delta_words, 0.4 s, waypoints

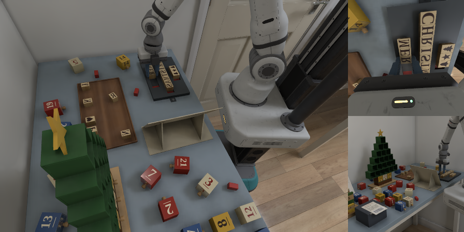R -31 569 659, 0 100 0, 95 0 33, 29. Base. Camera 601, 9 79 60, 99 -11 0

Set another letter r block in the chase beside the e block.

R up 1 open 15
